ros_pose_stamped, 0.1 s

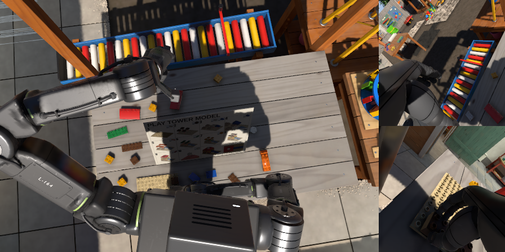R 73 74 791, -1 1 -100, -24 97 1, 26, tips 13 20 104, 19 59 105, 5 59 105, -8 35 48, -18 35 43. L 439 130 1302, 0 0 -100, -98 20 1, 81, tips 13 10 103, 18 -89 104, 3 -90 105, -11 -90 102, -24 -88 86. Base. Camera 192 45 1933, 17 1 -98, 11 -99 1
right_pose: {position: {x: 0.0734, y: 0.0736, z: 0.7909}, orientation: {x: 0.120, y: -0.993, z: -0.005, w: 0.004}}
right_gripper: {position: 0.0257}
right_thumb: {thumb_x: 0.0132, thumb_y: 0.0204, thumb_z: 0.1042}
right_index: {index_x: 0.0194, index_y: 0.0587, index_z: 0.1053}
right_middle: {middle_x: 0.0048, middle_y: 0.0588, middle_z: 0.1047}
right_ring: {ring_x: -0.0082, ring_y: 0.0352, ring_z: 0.0476}
right_little: {little_x: -0.0182, little_y: 0.0346, little_z: 0.0431}
left_pose: {position: {x: 0.4395, y: 0.1302, z: 1.3022}, orientation: {x: 0.634, y: -0.774, z: -0.003, w: 0.001}}
left_gripper: {position: 0.0806}
left_thumb: {thumb_x: 0.0126, thumb_y: 0.0103, thumb_z: 0.1033}
left_index: {index_x: 0.0177, index_y: -0.0890, index_z: 0.1043}
left_middle: {middle_x: 0.0034, middle_y: -0.0895, middle_z: 0.1052}
left_ring: {ring_x: -0.0106, ring_y: -0.0901, ring_z: 0.1021}
left_little: {little_x: -0.0237, little_y: -0.0879, little_z: 0.0857}
base: {forward: 0.0000, left: 0.0000, turn_left: 0.000}

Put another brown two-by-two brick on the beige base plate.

right_pose: {position: {x: 0.0737, y: 0.0737, z: 0.7821}, orientation: {x: 0.120, y: -0.993, z: -0.004, w: 0.004}}
right_gripper: {position: 0.0100}
right_thumb: {thumb_x: 0.0192, thumb_y: 0.0624, thumb_z: 0.0817}
right_index: {index_x: 0.0167, index_y: 0.0355, index_z: 0.0964}
right_middle: {middle_x: 0.0042, middle_y: 0.0383, middle_z: 0.0958}
right_ring: {ring_x: -0.0082, ring_y: 0.0353, ring_z: 0.0475}
right_little: {little_x: -0.0176, little_y: 0.0338, little_z: 0.0436}
left_pose: {position: {x: 0.4396, y: 0.1301, z: 1.3022}, orientation: {x: 0.634, y: -0.774, z: -0.003, w: 0.001}}
base: {forward: -0.0001, left: -0.0001, turn_left: 0.000}
